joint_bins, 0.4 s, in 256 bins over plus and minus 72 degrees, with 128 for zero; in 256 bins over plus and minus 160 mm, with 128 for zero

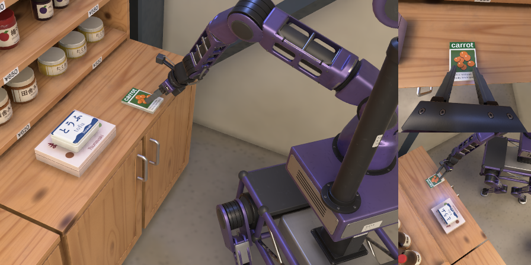R joints -44 68 -20 86 126 20 62, 604 361 40, 48 37 -79, 62 -78 1, 40. Torso joints 47. Camera -609 753 1097, 66 -31 -69, -35 -93 8

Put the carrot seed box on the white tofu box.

143 128 149 114 60 113 179 128 128
